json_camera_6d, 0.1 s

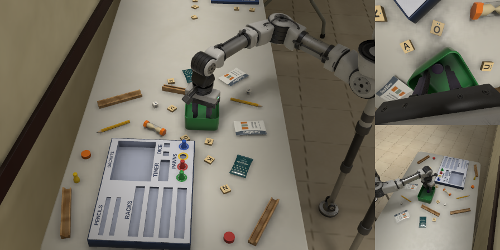R 50 -30 1510, 0 73 68, -90 -30 31, 37. Base. Camera 1056, 1 -73 -69
{"arm": {"position": [0.050, -0.030, 1.510], "rotation": [-0.429, 0.617, -0.659, -0.903, -0.296, 0.311], "gripper": 0.037}, "base": [0.000, 0.000, 0.000]}

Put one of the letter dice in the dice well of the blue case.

{"arm": {"position": [0.056, -0.068, 1.481], "rotation": [-0.429, 0.618, -0.659, -0.903, -0.296, 0.311], "gripper": 0.034}, "base": [0.000, 0.000, 0.000]}
